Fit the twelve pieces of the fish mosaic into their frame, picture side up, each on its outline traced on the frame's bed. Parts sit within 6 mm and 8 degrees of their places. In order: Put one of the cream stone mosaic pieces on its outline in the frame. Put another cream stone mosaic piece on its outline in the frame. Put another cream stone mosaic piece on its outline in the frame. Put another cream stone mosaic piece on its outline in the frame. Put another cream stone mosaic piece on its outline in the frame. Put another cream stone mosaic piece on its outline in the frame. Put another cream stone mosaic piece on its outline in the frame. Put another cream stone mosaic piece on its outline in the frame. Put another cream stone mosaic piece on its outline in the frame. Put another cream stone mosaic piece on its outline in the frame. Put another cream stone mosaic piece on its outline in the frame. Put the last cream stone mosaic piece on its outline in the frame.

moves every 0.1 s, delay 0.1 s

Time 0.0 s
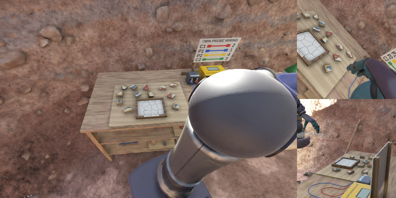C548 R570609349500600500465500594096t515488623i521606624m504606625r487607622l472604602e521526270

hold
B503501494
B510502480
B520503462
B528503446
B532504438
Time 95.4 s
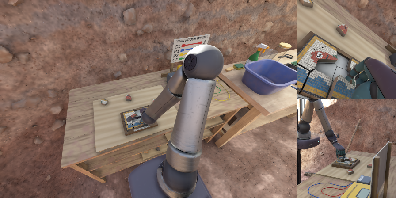C548 R488674358500600500480500598028t515517624i515575625m507545562r490542556l478541551e533543322

R501509499
R501509499
R501508498
R500507498
R500505498t500519497r500501500
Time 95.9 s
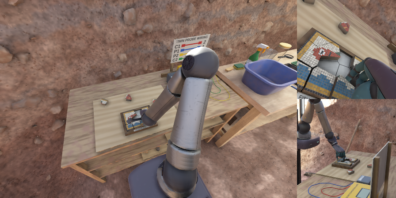C548 R488678358500600500480500598028t515517624i515575625m507545562r490542556l478541551e533547327

hold
R501501499
hold
hold
hold
Rt501510499i502490499
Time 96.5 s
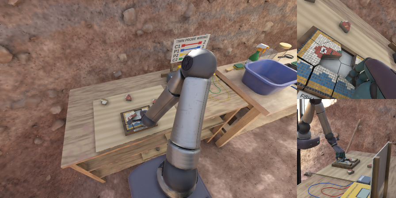C548 R488679358500600500480500598028t514517624i515575625m507545562r490543556l478541551e534548328

Rt500499500i500499500
R500497499t500498500i500502500
R500494499t500496500i499504500
R500489499t500494500i500507500m500499503r500499502l500499501
R499485500t501495500i500507500m500499506r500498504l501497503
R493484504500501500500t501497500i500504500r500499503l501498505
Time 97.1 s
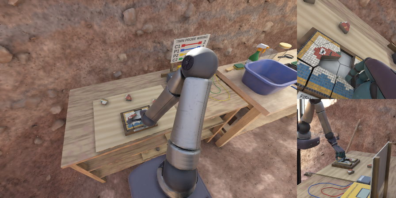C548 R487677358500600500480500598037t514511625i515582626m507544565r490542558l478540552e533545325

R484486509500502500500t501500500i500501500m500500506r500499506l500499503e485491491
R469491519500504500500m500500506l500500502e475499502
R456496526500506500500r500499505l500501503e467507512
R444498534500508500500m500500504r500500502e459514518
R437499537501510500500r500500502l500501503e457519522
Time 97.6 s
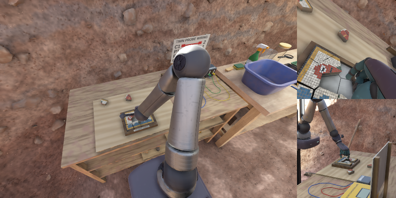C548 R475673366500600500486500599038t515511624i515583626m507544573r490540565l478540557e523545325

R433499539501510500500l500500502e457524523
R432499539500510500500e459528524
R433499539500510500500e460531524
R433499539500510500500
R433499539500510500500
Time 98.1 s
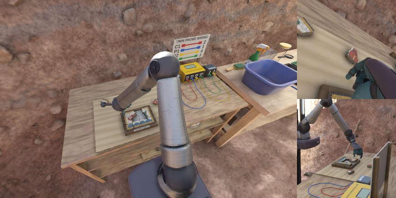C548 R450673381500600500499500600038t515511624i515583626m507544574r490541566l478540559e509553333

R433499540500510500500
R433499540501510501500
R434500540501510501500
R436501539501510501500
R441504536501509500500
